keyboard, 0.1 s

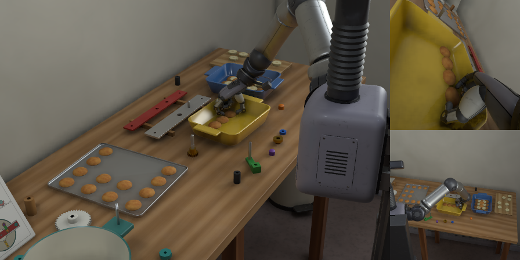R 83 816 1525, -1 100 0, -99 -1 -16, 22, tips 14 15 90, 14 62 91, 6 36 57, -8 35 51. Base. Camera 822, -1 49 87, 100 3 0

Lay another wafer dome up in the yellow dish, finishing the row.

> r13 z2
